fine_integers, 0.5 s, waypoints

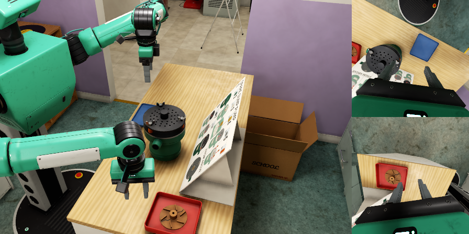R 687 -216 179, 1 0 -100, -86 -50 -1, 42. L 486 204 297, 1 1 -100, -43 90 0, 79. Base. Camera 1014 -631 873, -34 70 -63, 90 45 1
68718,-21616,17853,-27181,15620,-116,4238,48580,20445,29691,-6918,30567,83,7950,0,0,0

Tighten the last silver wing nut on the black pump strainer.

68691,-21589,17869,-27180,15618,-129,4238,42685,23098,32142,-6927,30622,119,7951,4,-2,-2
